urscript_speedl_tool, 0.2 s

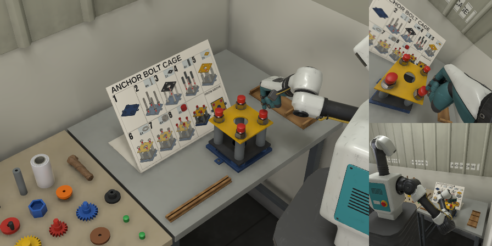R 233 1043 1265, -12 98 14, -52 -18 84, 0, tips 21 44 80, 18 48 125, 6 44 75, -10 40 66, -22 38 59. Base. Camera 1237, -1 66 75, 100 2 0

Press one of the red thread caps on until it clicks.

speedl(in_tool([0.000, 0.000, 0.000, 0.00, 0.00, 0.00]), a=5)
rq_move(255)
set_thumb([0.000, 0.000, 0.000])
set_index([0.000, 0.000, 0.000])
set_middle([0.000, 0.000, 0.000])
set_ring([0.000, 0.000, 0.000])
set_little([0.000, 0.000, 0.000])
set_base([0.000, 0.000, 0.00])
